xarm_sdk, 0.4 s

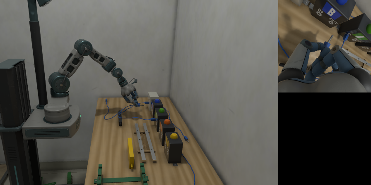R 547 260 124, 52 -13 -84, -23 -97 0, 10, tips 0 -14 157, -23 0 99, 0 15 159, 10 0 138. Base. Camera 373 -1263 770, 12 93 -34, 99 -11 4
arm.set_servo_cartesian([546.9, 260.0, 124.0, 179.8, -32.6, -13.3])
arm.set_gripper_position(53)
arm.move_thumb(0.0, -14.4, 156.5)
arm.move_index(-23.0, 0.0, 98.7)
arm.move_middle(0.0, 14.6, 158.7)
arm.move_ring(10.0, 0.0, 138.2)
base.move(0.0, 0.0, 0.0)

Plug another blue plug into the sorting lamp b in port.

arm.set_servo_cartesian([586.8, 311.6, 68.2, 180.4, -32.8, -3.0])
arm.set_gripper_position(0)
arm.move_thumb(0.0, 0.7, 148.2)
arm.move_index(-23.3, 0.0, 98.9)
arm.move_middle(0.0, -5.6, 147.5)
arm.move_ring(11.5, 0.0, 137.1)
